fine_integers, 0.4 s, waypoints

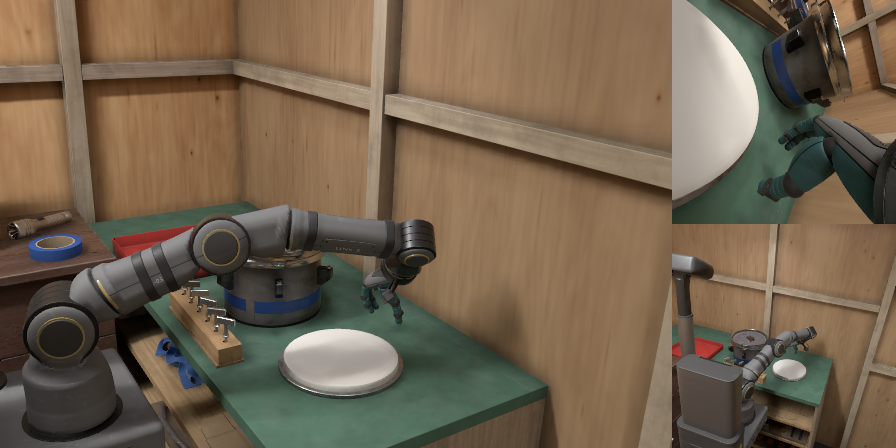R 611 -73 57, 33 6 -94, -17 99 0, 52, tips 13 6 104, 20 71 106, 6 72 105. Base. Camera -92 -998 618, 51 80 -32, 85 -53 2
61074,-7268,5730,-2353,27936,464,5248,1253,650,10439,1964,7140,10557,556,7175,10532,0,0,0

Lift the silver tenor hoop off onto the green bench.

61243,-7374,4530,-2430,27836,462,5232,1314,635,10429,1962,7161,10557,550,7174,10528,17,-71,-2
